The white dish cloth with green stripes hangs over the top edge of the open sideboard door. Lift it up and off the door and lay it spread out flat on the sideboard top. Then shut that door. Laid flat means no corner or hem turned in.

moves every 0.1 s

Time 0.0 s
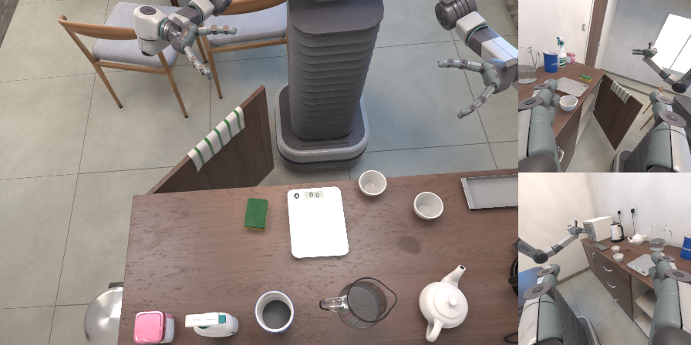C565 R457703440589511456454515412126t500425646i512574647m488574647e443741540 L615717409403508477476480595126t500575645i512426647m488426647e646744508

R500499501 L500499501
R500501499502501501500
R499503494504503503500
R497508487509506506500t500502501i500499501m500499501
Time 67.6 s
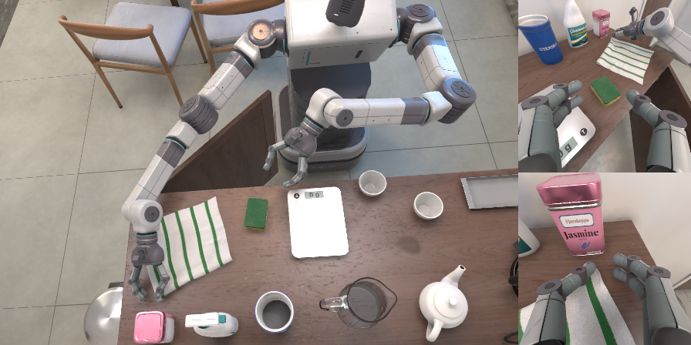C565 R399777286499546411400500501026t500477645i512521647m488521646e431759428 L496746363441553438428500569063t500540646i512461646m488461647e621736414

R502477502t500493500i500507500m500508500
R502477504500501500500t500498500i500503500m500503500
R502480504t500493500i500507500m500507500
R503486503t500490500i500510500m500509500
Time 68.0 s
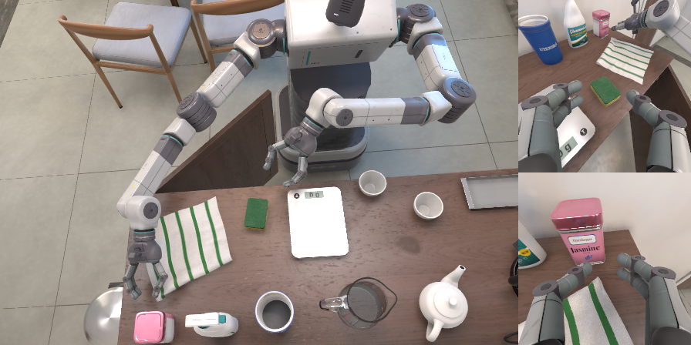C565 R399770286498545411400500503035t500473646i512526647m488526646e430756428 L496746363441553438428500569063t500540646i512461646m488461647e621736414

R503492503t500491500
Rt500495500
hold
hold
R504497505500499500500t500498500i500501500m500502500
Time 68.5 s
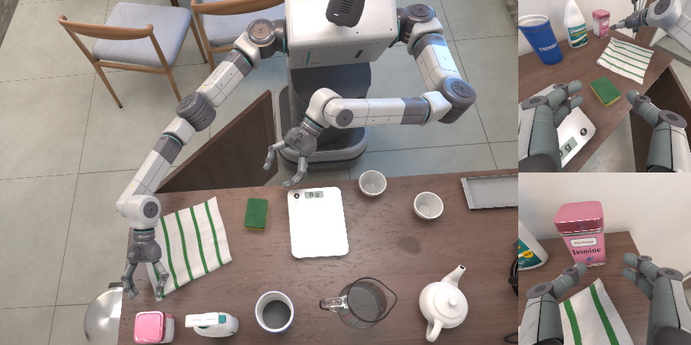C565 R400769286498545411400500503052t500465646i512534647m488534646e429755428 L496746363441553438428500569063t500540646i512461646m488461647e621736414

R507497509500497501500t500497500i500502500m500503500
R510497514501495502500t500496500i500504500m500504500
R513495518502493502500t500498500i500503500
R518495521502491502500t500494500i500507500m500506500
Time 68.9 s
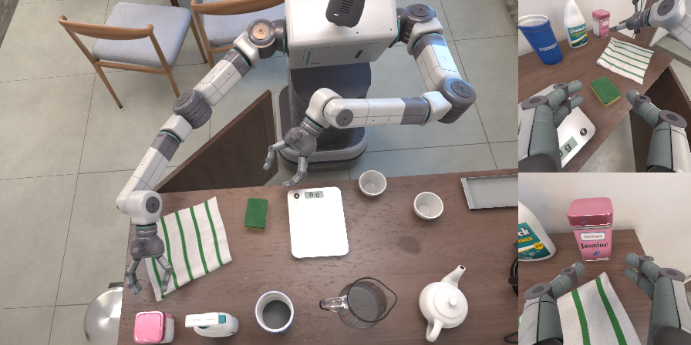C565 R404768291503547412400498496058t500462646i512537647m488537646e425757433 L496746363441553438428500569063t500540646i512461646m488461647e621736414

R521495524502490502500t500498500i500503500m500503500
R522497525503489503500t500493500i500507500m500507500
R520498524503489503500t500497500i500502500m500503500
R521501524503489503500t500493500i500507500m500507500
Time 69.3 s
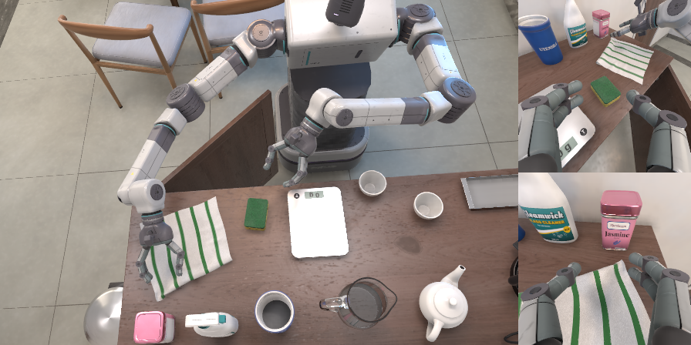C565 R413768300514551415402495481070t500456646i512543647m488543646e418760441 L496746363441553438428500569063t500540646i512461646m488461647e621736414

R520503524502490502500t500498500i500502500m500502500
R520505523502490502500t500493500i500507500m500507500
R520507523503490502500t500497500i500503500m500503500
R519507522503491502500t500493500i500507500m500507500
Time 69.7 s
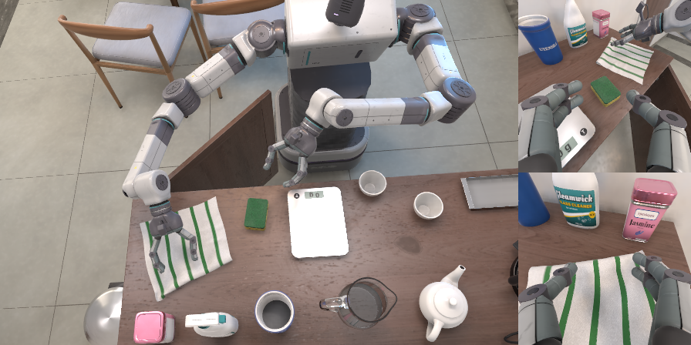C565 R421771309524554419406493467081t500450646i512548647m488548647e414761448 L496746363441553438428500569063t500540646i512461646m488461647e621736414

R518508521502492502500t500498500i500502500m500502500
R515509516501494502500t500494500i500507500m500507500
R511511513501495501500t500499500i500502500m500502500
R508511509t500494500i500506500m500506500
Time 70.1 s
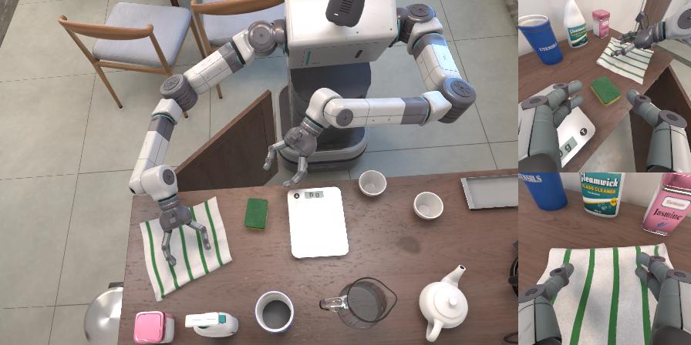C565 R427775315529557423409491459090t500446646i512553647m488553647e411763453 L496746363441553438428500569063t500540646i512461646m488461647e621736414

R505512507t500498500i500501500m500501500
R504511505t500495500i500505500m500505500
R503510504
R502506503
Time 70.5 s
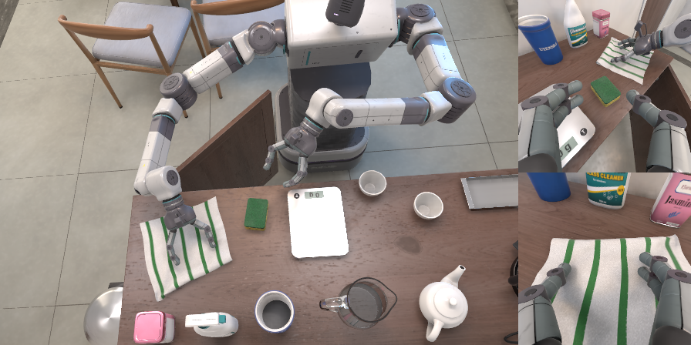C565 R429781317530557424410492458099t500441646i512558647m488558647e410764455 L496746363441553438428500569063t500540646i512461646m488461647e621736414

R502503502
hold
R501500501t500499500
hold
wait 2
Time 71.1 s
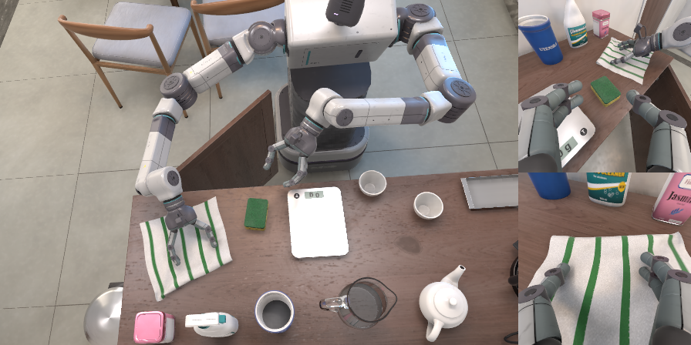C565 R429782318531557424410492458101t500440646i512559647m488559647e410764456 L496746363441553438428500569063t500540646i512461646m488461647e621736414

R501501502494499498500t500499499
R501502502489499495500
R499502504486500494500
R499501506486500494500
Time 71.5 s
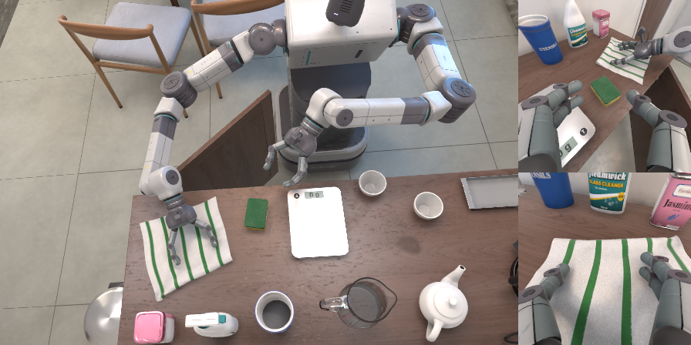C565 R430783318534545417410492458102t500440645i512559647m488559647e409768460 L496746363441553438428500569063t500540646i512461646m488461647e621736414

R498501509489500496500t500499500
R497501513494500498500
R497501517
R496502520
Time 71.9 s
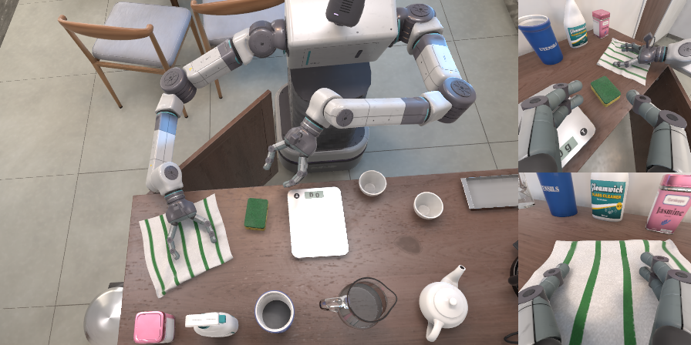C565 R429783321536535413409491459102t500440645i512559647m488559647e407770468 L496746363441553438428500569063t500540646i512461646m488461647e621736414

R496503521500500500500
R496504521
R496504519
R497505516t500499501
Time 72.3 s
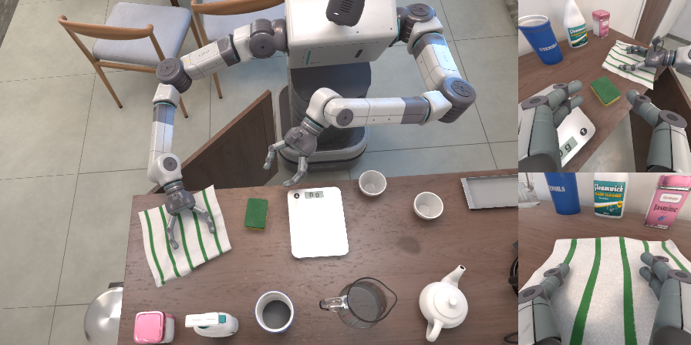C565 R427783330535534413409492460102t500440645i512559647m488559647e403766476 L496745363441553438428500569063t500540646i512461646m488461647e621736414

R498505513
R499505510 L500498501
R500505507
Rt500498499m500499500
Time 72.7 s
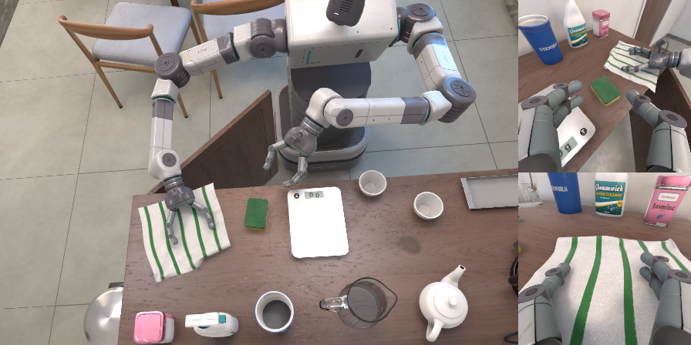C565 R426783333536534413409492460102t500440646i512559647m488560647e402764479 L496746363441553438428500569063t500540646i512461646m488461647e620736414

hold
hold
R498504507
R496504511
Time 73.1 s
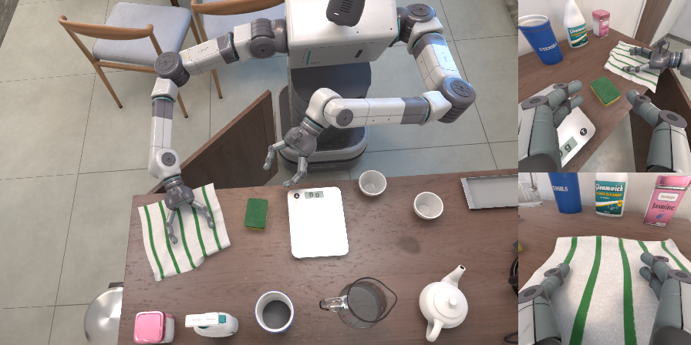C565 R426783334536534413409492460102t500440646i512559647m488559646e402763479 L496746363441553438428500569063t500540646i512461646m488461647e620736414

R495504515m500499500e498501509
R494504518m500499500e499507512
R492504520
R491503520t500498500
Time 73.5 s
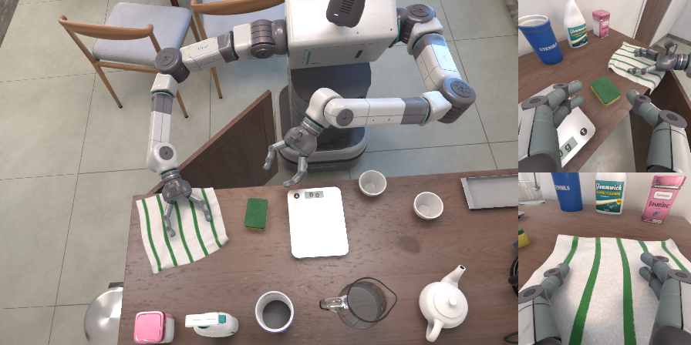C565 R423783340536534413409492460102t500439645i512559647m488559646e401764485 L496745363441553438428500569063t500540646i512461646m488461647e620736414

R493503518
R494503515
R496503511t500499500
R498503508
